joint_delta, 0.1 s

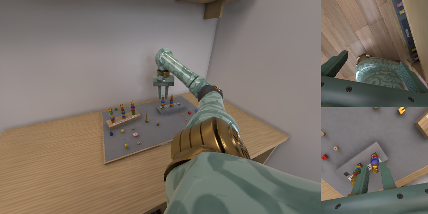R joints -29 76 70 79 135 -150 -73, 304 -696 967, 1 -1 -100, 95 32 0, 25. L joints 9 -1 -16 98 37 -116 55, 384 147 582, 0 0 -100, 0 -100 0, 110. Torso joints 230. Base. Head -74 32. Camera 139 -86 1286, 24 -82 -53, -96 -28 0

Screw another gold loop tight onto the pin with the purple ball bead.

R501502500498505494255500 L500500500501500498500500 B500500500 E501500
